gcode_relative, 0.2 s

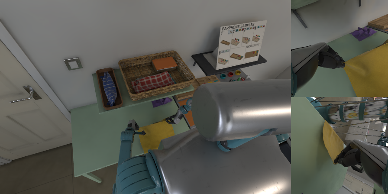R 378 -121 123, 51 46 -73, -80 56 -21, 0, tips 10 50 121, 20 40 122, 3 54 127. L 380 124 124, 0 -40 -91, -100 0 0, 0, tips 15 -42 126, 22 -49 125, 6 -47 125. Base. Camera -12 260 1095, 53 -24 -81, -33 -94 6

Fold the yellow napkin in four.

T1 G91 G1 X2.6 Y-0.4 Z-2.1 A0.4 B-0.3 C-0.5 S0.0
T2 G91 G1 X2.4 Y-0.2 Z-2.3
